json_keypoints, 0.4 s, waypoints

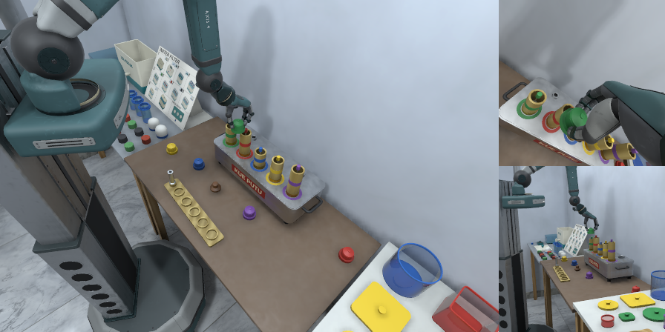R 469 194 298, 0 0 -100, 92 40 0, 33, tips 15 22 124, 24 71 125, 6 70 125. Camera 330 -589 900, 17 68 -72, 98 -18 6
{"arm": {"points": [469.3, 194.3, 418.1, 445.0, 183.0, 298.1, 493.9, 204.5, 298.1], "thumb": [15.0, 21.7, 124.2], "index": [23.5, 70.6, 125.2], "middle": [6.2, 69.6, 125.1]}}

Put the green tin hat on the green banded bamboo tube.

{"arm": {"points": [460.3, 279.9, 416.5, 443.9, 269.1, 296.5, 476.7, 290.6, 296.5], "thumb": [16.0, 34.5, 121.8], "index": [22.8, 63.9, 124.4], "middle": [6.3, 63.9, 123.3]}}
